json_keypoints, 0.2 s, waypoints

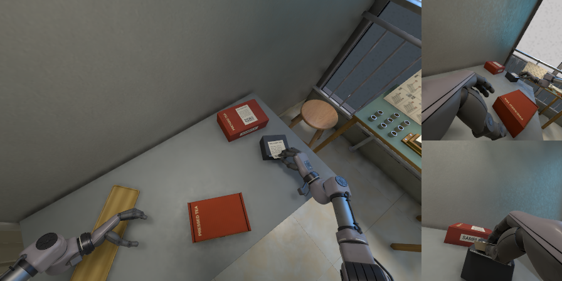R 545 -333 102, 53 53 -66, 76 4 64, 0, tips 16 42 123, 21 53 125, 5 56 125, -12 63 121, -30 55 109. L 235 252 192, -15 -85 -50, -99 17 0, 70, tips 15 -5 125, 24 -89 126, 5 -90 126, -15 -89 122, -36 -87 110. Base. Head 0 63. Camera 223 0 905, 45 0 -89, 0 -100 0
{"right": {"points": [481.1, -396.1, 181.5, 537.1, -333.2, 95.4, 552.4, -332.4, 108.3], "thumb": [15.8, 42.0, 123.0], "index": [20.9, 52.9, 124.6], "middle": [5.0, 55.6, 124.6], "ring": [-12.2, 62.6, 121.2], "little": [-29.7, 55.0, 109.2]}, "left": {"points": [253.1, 354.2, 252.0, 191.3, 259.7, 191.5, 279.6, 244.3, 191.7], "thumb": [14.6, -4.7, 124.8], "index": [24.3, -89.0, 125.5], "middle": [5.0, -89.5, 125.7], "ring": [-14.6, -89.3, 121.7], "little": [-36.4, -86.8, 109.7]}, "base": [0.0, 0.0, 0.000], "head": [-0.001, 1.101]}

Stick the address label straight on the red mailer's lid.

{"right": {"points": [478.1, -396.1, 210.4, 534.1, -333.2, 124.4, 549.4, -332.4, 137.3], "thumb": [16.8, 44.0, 122.0], "index": [20.9, 47.9, 122.6], "middle": [5.0, 54.6, 123.6], "ring": [-12.3, 62.4, 121.1], "little": [-30.1, 54.7, 108.7]}, "left": {"points": [253.1, 354.0, 251.9, 191.3, 259.5, 191.5, 279.6, 244.1, 191.7], "thumb": [14.6, -5.0, 124.8], "index": [24.1, -88.8, 125.5], "middle": [5.0, -89.2, 125.8], "ring": [-14.4, -89.1, 121.7], "little": [-36.4, -88.5, 109.2]}, "base": [0.0, -0.1, 0.000]}
